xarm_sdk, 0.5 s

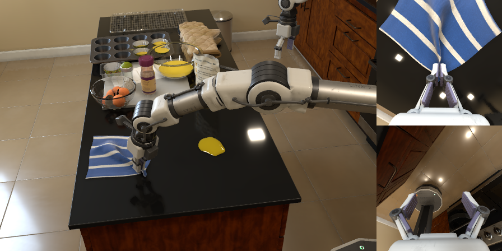R 679 -248 999, 0 0 -100, 0 -100 0, 96. L 729 557 948, 31 -5 -95, -14 -99 0, 2. Camera 51 1151 1725, 51 -63 -58, -79 -61 -3
right.set_servo_cartesian([678.9, -247.9, 999.2, 180.0, 0.1, 0.0])
right.set_gripper_position(850)
left.set_servo_cartesian([728.9, 557.1, 948.4, 180.0, -18.3, -8.2])
left.set_gripper_position(17)

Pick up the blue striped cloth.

right.set_servo_cartesian([679.8, -247.3, 998.9, 180.0, 0.1, 0.0])
left.set_servo_cartesian([721.4, 546.7, 948.5, 180.0, -18.0, -4.2])
left.set_gripper_position(1)
